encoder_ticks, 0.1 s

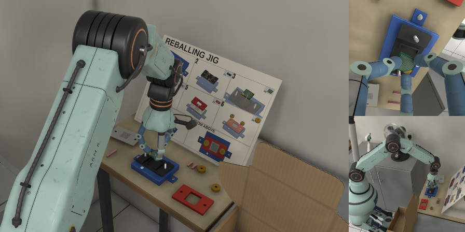R joints -1 40 83 3 55 -153, 532 17 867, -11 4 -99, -87 47 12, 25, tips 0 -18 145, 19 10 146, -20 10 146. Torso joints 255. Camera -254 -265 1608, 77 23 -59, 31 -95 4
2042,2501,2991,2083,2672,308,25,0,-18,145,19,10,146,-20,10,146,255

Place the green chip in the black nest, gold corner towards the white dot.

2041,2505,2996,2078,2668,236,10,0,-15,145,12,8,143,-13,7,144,255
